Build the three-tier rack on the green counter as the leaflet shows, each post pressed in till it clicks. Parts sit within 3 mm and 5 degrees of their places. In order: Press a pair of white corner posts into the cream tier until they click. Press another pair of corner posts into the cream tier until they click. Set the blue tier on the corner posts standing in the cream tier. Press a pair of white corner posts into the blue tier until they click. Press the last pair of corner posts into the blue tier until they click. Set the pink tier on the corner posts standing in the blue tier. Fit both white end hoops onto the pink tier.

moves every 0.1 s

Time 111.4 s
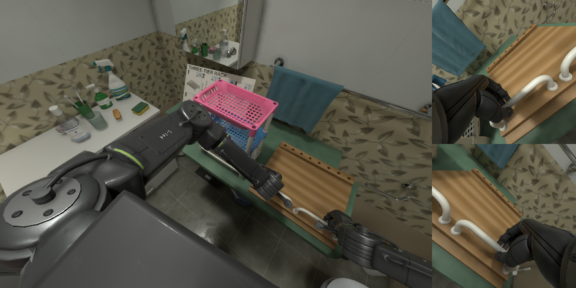C552 R600657282500600500563500578008t513528604i520548606m505548605r492534553l482533548e624568216 L557657316500600500438500422008t513471604i520451605m505451605r492466552l483467547e482577328 E528552

R499484500t501512496r500500498l501500498 L498484500
R499470500500499500500r500500498 L499470499500501500500r500500498l500500498
R498457499500497500500r500500498l500500498 L499457499500503500500e496471510
R498446499500494500500 L499446499500506500500r500500498l500499498e495463511
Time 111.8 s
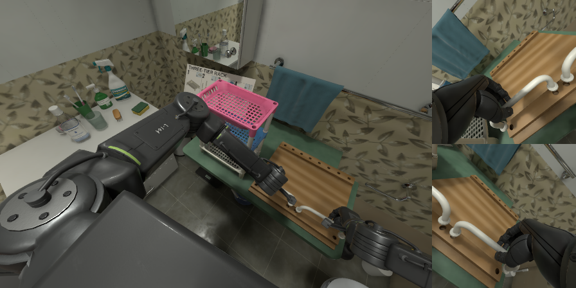C552 R600646282500600501561500579008t513528604i520547606m505548605r492534551l483533546e624564212 L557646316500600500436500423008t513471604i520451605m505451605r492467550l482467545e480572330 E528552

R498440499500489500500r500500498l500500498 L498440499500510500500e490457512
R499438500499486500500 L499438499500514500500e486455511
R498437500500483500500r500500498l500501498 L499437499500516500500i499506498r500499499l500499499
R498436500500483500500 L499436500500516501500
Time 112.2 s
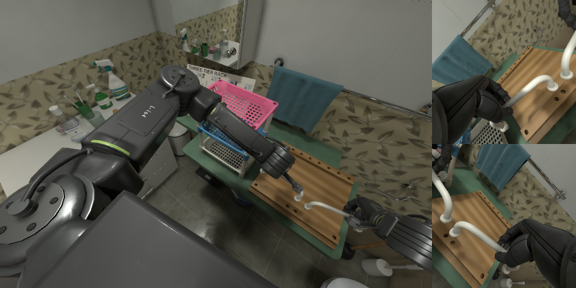C552 R600624282500600500547500588008t512528604i520547606m505548605r492534549l482534544e625555200 L557625316500600501425501434008t513471604i520451605m505451605r492466548l482466543e476557334 E528552

R499436500500482500500 L499436500499517501500
R499436500500482500500r500501499l500501499 L499436500499517500500e480458502
R499436500500482500500 L499436499500517500500r500499499e482458499
R498436500500483500500 L498436499500517500500e482460497
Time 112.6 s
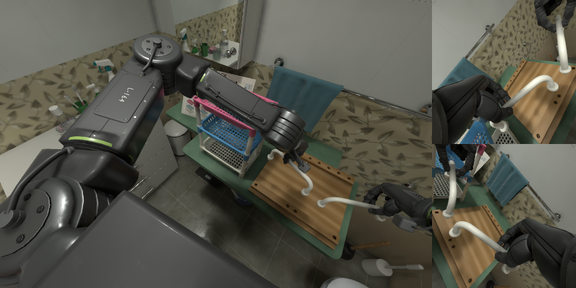C552 R600602282500600501527499596008t512528604i520547606m505548605r492534548l482535543e623550190 L557602316500600501413500451008t513471604i520451605m505451605r492465547l482465543e470542335 E528552

R498436500500483500500 L498435499500516500500e483463495
R499437500500483500500t502512496r499501499 L499436500499516500500e483468495
R499439500500483501500 L499439500499516500500e486473494
R499446500500485501500 L499447500499514500500
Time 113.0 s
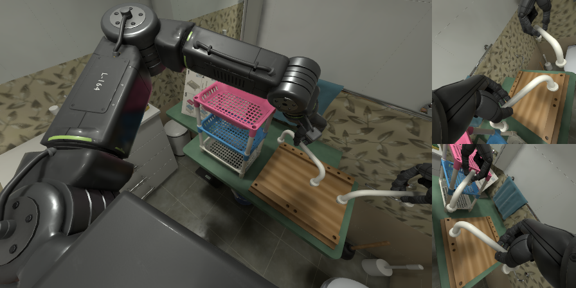C552 R600581282500600501507499600008t513528604i520547606m505548605r491535547l482535543e622547187 L557581316499600500405500469008t513471604i520451605m505451605r492465547l482465543e464530333 E528552

R498457500499488500500 L499458499500511500500
R498471500499492500500 L499472499500507500500
L498485500
hold
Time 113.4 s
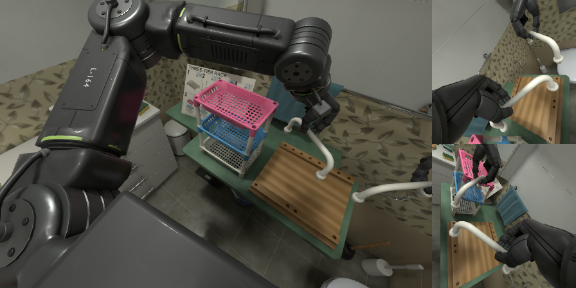C552 R600571282500600500497500600008t513528604i520547606m505548605r491535547l482535543e622544189 L557571316499600500403500477008t513471604i520451605m505451605r492465547l482465543e462526332 E528552

hold
R499499499
hold
B502502500
B508509500
B517518500
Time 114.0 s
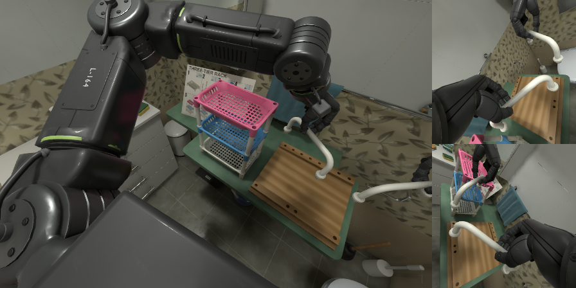C552 R600571282500600500497500600008t513528604i520547606m505548605r491535547l482535543e622544190 L557571317499600501403500477008t513471604i520451605m505451605r492465547l482465543e461526334 E528552

B526527500
L496501506499500499500 B533535500
B539542500
B543546500
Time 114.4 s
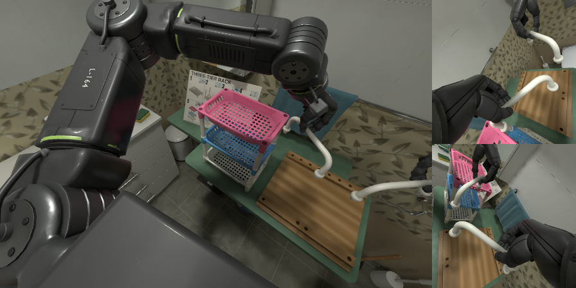C552 R600571282500600500497500600008t513528604i520547606m505548605r491535547l482535543e622544190 L556571317500600500403500477008t513471604i520451605m505451605r492465547l482465543e460526333 E528552

Rt503512497i498491497r500501500 B545547501
B544547501
B541544500
B537540500
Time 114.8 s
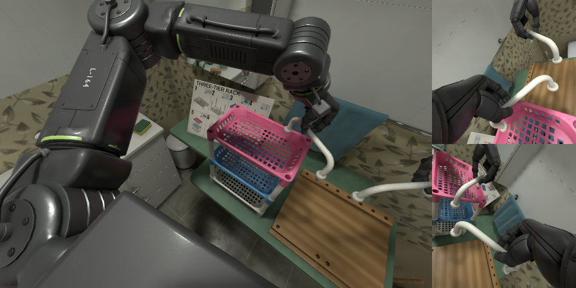C552 R600571281500600500497500600008t513527605i520547606m505548605r491536547l482535543e622544188 L557571316500600500403500477008t513471604i520451605m505451605r492465547l482465543e461526331 E528552

B531533500
R499499497 B524525500
R500499496501500500500 B515515500
hold
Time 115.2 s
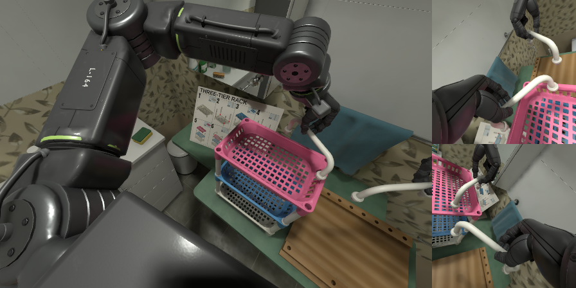C552 R600571281500600500497500600008t513527605i520547606m505548605r491536547l482535543e623544186 L557571315500600500403500477008t513471604i520451605m505451605r492465547l482465543e462526330 E528552

hold
hold
hold
hold
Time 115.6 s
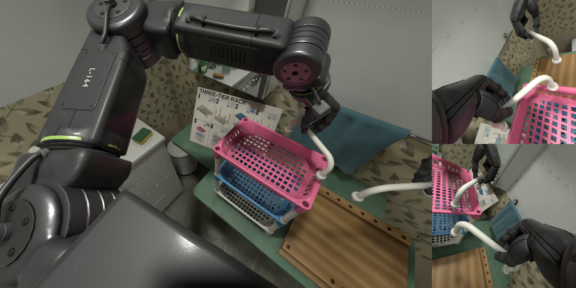C552 R600571282500600501497499600008t513527605i520547606m505548605r491536547l482535543e622545189 L557571316500600501403500477008t513471604i520451605m505451605r492465547l482465543e461526333 E528552

Rm500497499
hold
L499499498
hold
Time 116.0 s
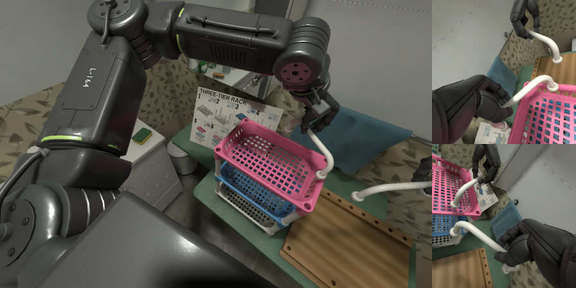C552 R600571282500600500497500600008t513527605i520547606m506548605r491536547l482535543e622544188 L557571316500600500403500477008t513471604i520451605m505451605r492465547l482465543e461526332 E528552

hold
hold
hold
E497500
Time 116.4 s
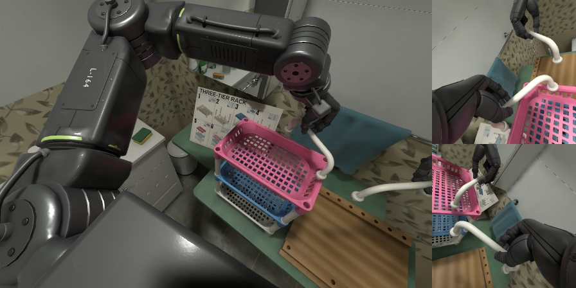C552 R600571282500600500497500600008t513527605i520547606m506548605r491536547l482535543e622544188 L557571316500600500403500477008t513471604i520451605m505451605r492465547l482465543e461526332 E528552

E481500
E452499
E417498
E387497
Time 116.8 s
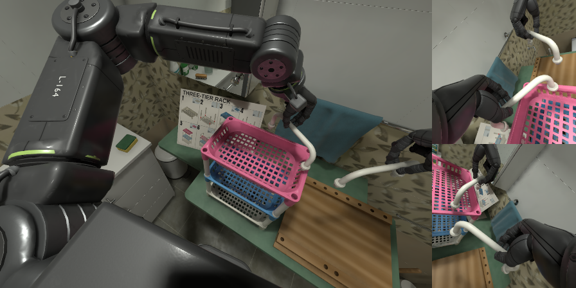C552 R591571297500600500482500598008t513527605i520547606m506548605r491536547l482535543e627544208 L543571324500600500408500462008t513471604i520451605m505451605r492465547l482465543e446526325 E519552

E369497
E365497
E377497
E403497
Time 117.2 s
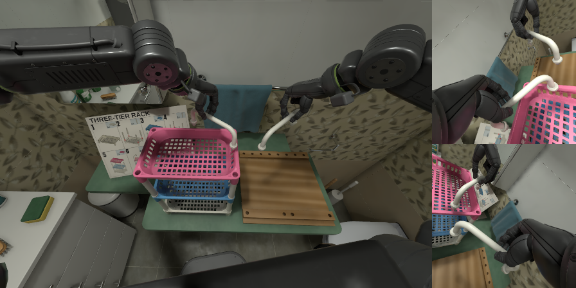C551 R543571334500600500433500574008t513527605i520547606m506548605r491536547l482535543e621545278 L488571332500600500442500419008t513471604i520451605m505451605r492465547l482465543e405526282 E488551

E439498
hold
hold
hold
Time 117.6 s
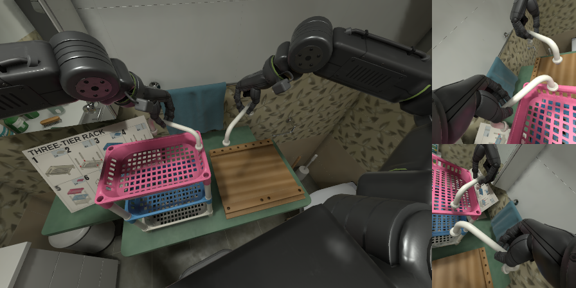C551 R521571341500600500419500558008t513527605i520547606m506548605r491536547l482535543e608545302 L467572327500600500460500408008t513471604i520451605m505451605r492465547l482465543e396526261 E476550

hold
hold
hold
R495498495500497500500 L494499495500504500500
R490498492500493500500 L488498492500508500500
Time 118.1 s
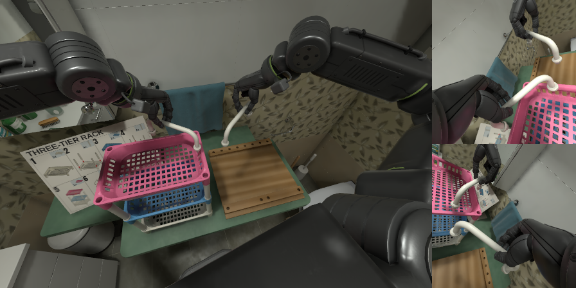C551 R519571340500600500418500557008t513527605i520547606m506548605r491536547l482535543e608545302 L466571327500600500458500409008t513471604i520451605m505451605r492465547l482465543e396527260 E475550

R483497488500487500500 L479497487500513500500
R477496486500483500500 L473496484500517500500t501489497i499507498m500507497r499499500
R474496483500480500500 L469496481500520500500
R473496482500479500500 L467496481500521500500
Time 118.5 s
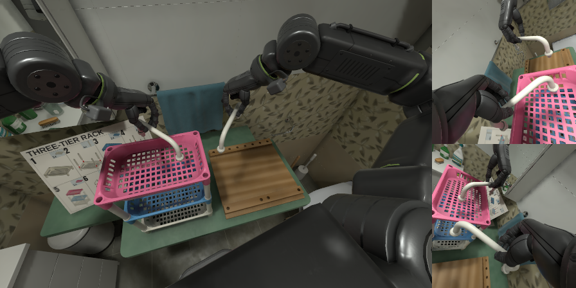C551 R512570336500600500408500539008t513527605i520547606m506548605r491536547l482535543e604542306 L457570321500600500440500420008t513472605i520452605m506451605r491464547l482465543e389531253 E475550

R473496482500479500500 L467496481500521500500
R473496483500479500500 L467496480500522500500
R473496482500479500500 L467496480499522500500e485514477
R473497482500479500500 L467496480499522500500e488512480
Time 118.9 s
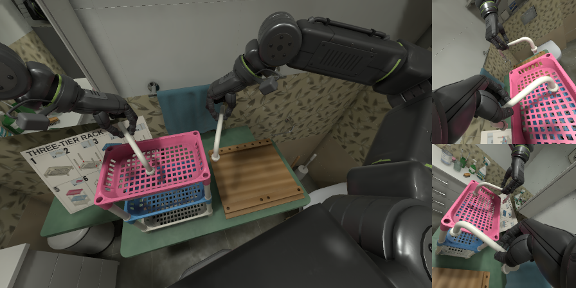C551 R502569330500600500401500514008t513527605i520547606m506548605r491536547l482535543e598539312 L445569315500600501421500438008t513472605i520452605m506452605r491464547l482465543e382537244 E475550

R473496482500479501500 L467496481499522500500e491511484
R473496482500479501500 L467496480499522500500e492511485
R474496483500480501500 L468496481500522500500e494510488
R476496484500481500500e474490515 L470496482500520500500e496502488
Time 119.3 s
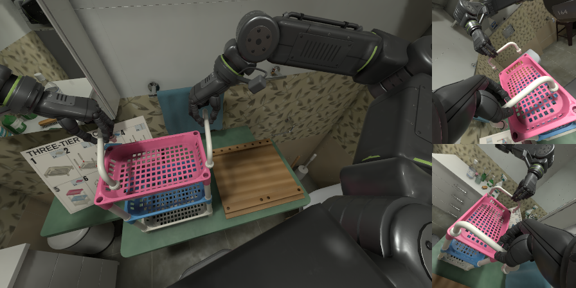C551 R493568324500600501401500488008t513527605i520547606m506548605r491536547l482535543e590536318 L434568309500600501408501461008t513472605i520452605m506452605r491464547l482465543e379541238 E475550

R480497486500484500500 L476496485499517500500e497499491
R485497489500488500500 L482497488499512500500e499496495
R492498493 L490498493499508500500e500497498
Le500499500
